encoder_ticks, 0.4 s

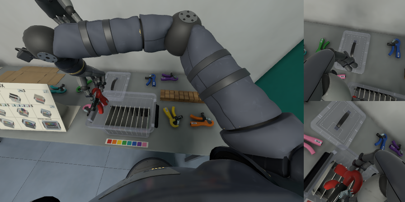R joints 107 -8 -92 81 88 -96 106, 451 148 294, -28 7 -96, 91 -31 -28, 49, tips 15 14 124, 25 78 125, 6 78 126, -11 43 56, -22 42 51. L joints 113 33 -79 78 99 -94 77, 571 108 478, -25 -46 -85, -88 -26 39, 64, tips 15 -7 124, 23 -86 125, 6 -86 126, -10 -40 66, -22 -39 59. Torso joints 679. Base. Camera 122 -17 621, 57 -14 -81, -24 -97 0
3264,1954,1006,2969,3048,957,3255,49,15,14,124,25,78,125,6,78,126,-11,43,56,-22,42,51,3337,2418,1152,2936,3170,975,2921,64,15,-7,124,23,-86,125,6,-86,126,-10,-40,66,-22,-39,59,679,0,0,2048

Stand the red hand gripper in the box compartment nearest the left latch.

3171,1956,982,2998,2958,978,3287,34,18,43,117,21,64,123,6,62,120,-11,43,56,-21,41,52,3337,2418,1152,2937,3170,975,2922,64,14,-7,124,23,-86,125,6,-87,126,-10,-40,66,-21,-39,59,679,0,0,2048
